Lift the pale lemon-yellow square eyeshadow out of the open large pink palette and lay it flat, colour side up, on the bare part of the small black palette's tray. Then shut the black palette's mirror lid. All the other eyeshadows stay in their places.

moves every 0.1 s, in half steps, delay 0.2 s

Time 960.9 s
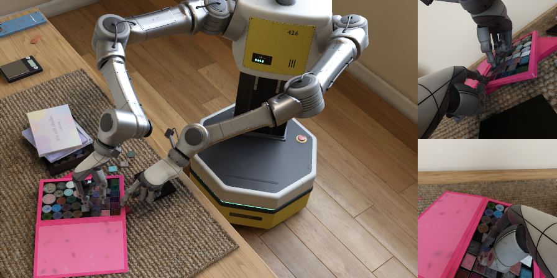C547 R443823483524588459403520487004t516536634i517565636m507547580r489544571e443767597 L476830492477595478568531566000t527415602i531381631m506456571r490459563e587777554

R503500501
hold
R503498501
hold
R504498500
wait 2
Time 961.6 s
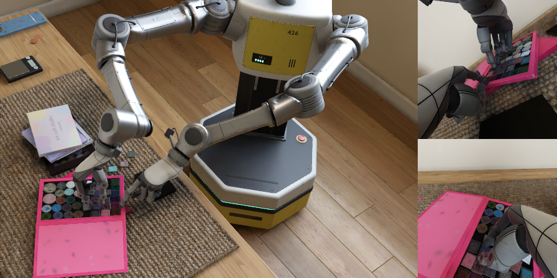C547 R443823484524588459403520487004t516536634i517565636m507547580r489544571e443767597 L476830492477595478568532566000t527415602i531381631m506456571r490459563e587777554

hold
R503498501
hold
Li498511504
hold
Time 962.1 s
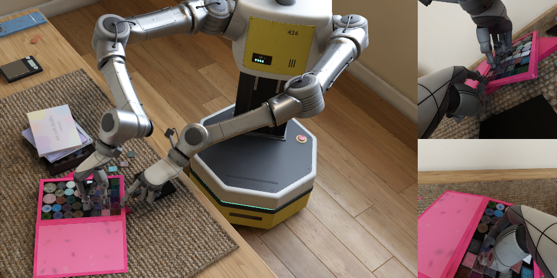C547 R444823483524588459403520487004t516536634i517565636m507547580r489544571e443767597 L476830492477595478568532566000t527415602i531381631m506456571r490459563e587777554

R504500500
hold
R503498501 Li499511503
hold
hold
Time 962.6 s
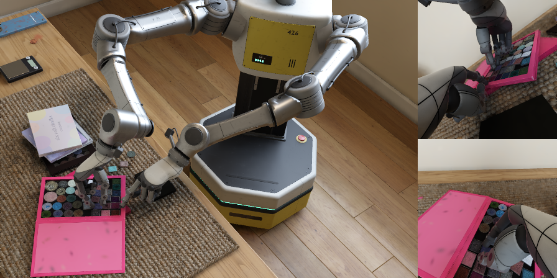C547 R444823483524588459403520487004t516536634i517565636m507547580r489544571e443767597 L476830492477595478568532566000t527415602i530381631m506456571r490459563e587777554

L504508505
Li500511503
R501498502
hold
R501494502
R500492500
R500490500
R501490502
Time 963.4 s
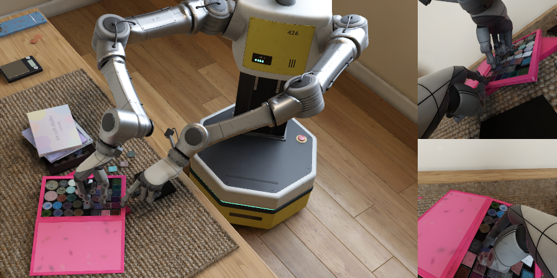C547 R444823483524588459403520487003t516536634i517565636m507547580r489544571e443767597 L476830492477595479568531566000t527415602i531382631m506456571r490459563e586777554

Li500510503
hold
hold
R500498515499500507500
R496498532499502513500
